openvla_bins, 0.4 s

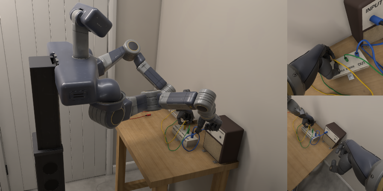R 251 154 1199, -21 82 54, 74 -23 63, 15, tips 18 26 106, 17 68 108, 6 44 74, -10 40 66, -21 39 60. L 236 166 1594, 0 96 29, -89 13 -43, 8, tips 18 -31 106, 18 -63 108, 6 -43 74, -10 -41 65, -22 -39 59. Base. Camera 867, 7 -91 -41

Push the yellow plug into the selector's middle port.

128 128 128 128 128 128 40 128 128 128 128 128 128 128 128 128 128 128 128 128 128 128 128 128 128 128 128 129 3 127 124 128 129 131 128 128 128 128 128 128 128 128 128 128 128 128 128
